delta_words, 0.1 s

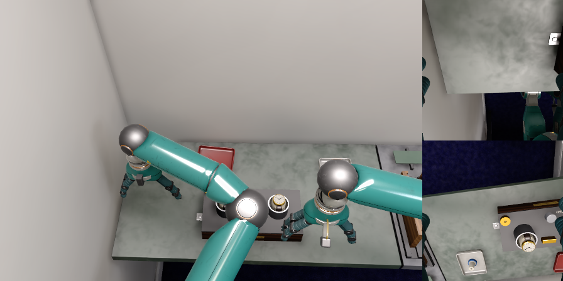R 200 914 427, 0 100 0, -99 0 14, 126, tips 0 -75 146, 12 74 147, -12 74 147. L -208 1015 608, 0 100 0, 99 0 -14, 126, tips 0 75 145, 12 -74 147, -12 -74 147. Base. Camera 1963, -3 79 61, 100 4 0

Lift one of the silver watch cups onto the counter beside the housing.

R right 1 tipaway 0 L right 1 tipaway 0 B505487516
